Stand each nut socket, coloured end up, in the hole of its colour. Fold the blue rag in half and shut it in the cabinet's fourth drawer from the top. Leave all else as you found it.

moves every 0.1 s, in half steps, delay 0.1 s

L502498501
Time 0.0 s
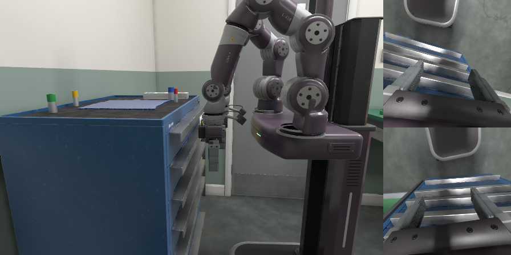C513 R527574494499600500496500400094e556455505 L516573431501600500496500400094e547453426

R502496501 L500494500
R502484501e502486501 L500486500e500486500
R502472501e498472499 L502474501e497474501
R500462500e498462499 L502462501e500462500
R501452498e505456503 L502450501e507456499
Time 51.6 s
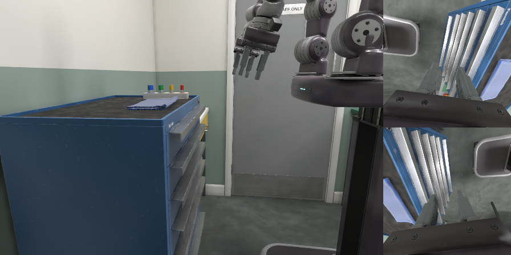C513 R546503494475597496596524490040e609403508 L542506435475597506404475511040e604404418

hold
hold
hold
hold
hold
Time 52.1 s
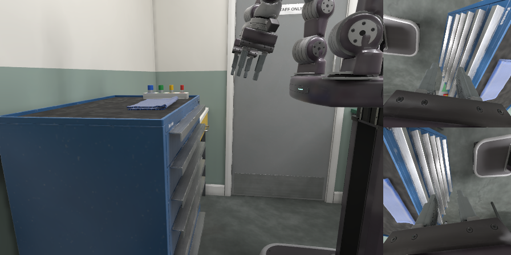C513 R545503494476597496597524490040e609403508 L541506435476597506404475511040e604404418

hold
hold
R500506500e500508500 L500506500e500508500
R502520501e500522500 L502520501e500522500
R502532501e500532500 L502532501e500532500
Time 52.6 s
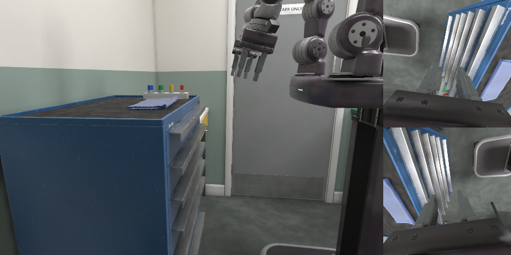C513 R545505494476597496597524490040e609404508 L541508435476597506404475511040e604404418

R500530500e502532501 L500530500e503532499
R500518500e502520501 L500518500e503520499
hold
hold
hold
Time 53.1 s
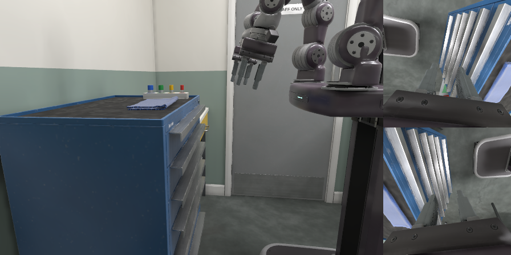C513 R545510494476597496597524490040e609410508 L541513435476597506404475511040e605410418

hold
L493522496501502507510
L484546492503504517500e466504510
Re496498498 L478566487504504524500e435504514
L473578482501502530500e413516517
L471586481499502533500e397540518
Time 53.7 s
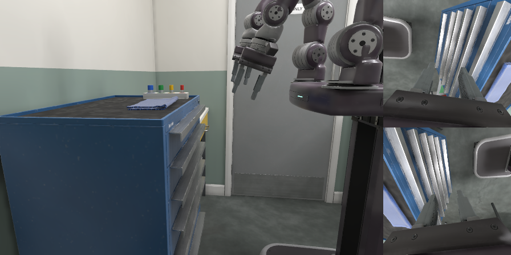C513 R545510494476597496597524490040e609409508 L538522434466594509407465512050e597411420

L471586481501502534500
L472586479500502536500
L472586479498500535500
L474586480497500532500
L474584480497498532500
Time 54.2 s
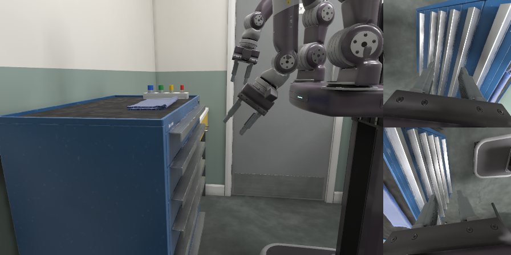C513 R545510494475597496597524490040e610410508 L530545429440579509422439514050e567430423

L475584478498496535500
L475586478498496535500
L477584479499496533500
L479584480500496531500
L479584480502498532500
